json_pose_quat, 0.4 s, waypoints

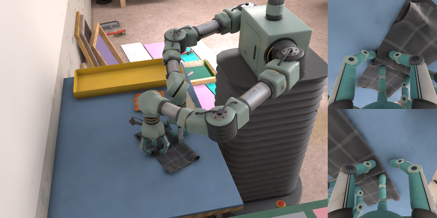R 440 160 15, 0 0 -100, -82 57 0, 39, tips 0 -26 146, 24 14 146, -24 14 146. L 551 210 15, 0 0 -100, -8 -100 0, 39, tips 0 27 146, 22 -13 146, -25 -15 146. Base. Camera 619 1151 961, -10 -78 -62, -99 16 -5
{"right": {"position": [0.440, 0.160, 0.015], "rotation": [0.001, -0.464, 0.886, 0.002], "gripper": 0.039, "thumb": [0.000, -0.026, 0.146], "index": [0.024, 0.014, 0.146], "middle": [-0.024, 0.014, 0.146]}, "left": {"position": [0.551, 0.210, 0.015], "rotation": [0.000, 0.999, -0.042, 0.002], "gripper": 0.039, "thumb": [0.000, 0.027, 0.146], "index": [0.022, -0.013, 0.146], "middle": [-0.025, -0.015, 0.146]}, "base": [0.000, 0.000, 0.000]}

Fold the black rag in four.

{"right": {"position": [0.445, 0.161, 0.011], "rotation": [-0.002, -0.464, 0.886, 0.002], "gripper": 0.027, "thumb": [0.000, -0.020, 0.147], "index": [0.018, 0.011, 0.146], "middle": [-0.019, 0.011, 0.147]}, "left": {"position": [0.546, 0.209, 0.011], "rotation": [0.000, 0.999, -0.043, 0.001], "gripper": 0.027, "thumb": [0.000, 0.020, 0.146], "index": [0.017, -0.010, 0.147], "middle": [-0.021, -0.012, 0.146]}}
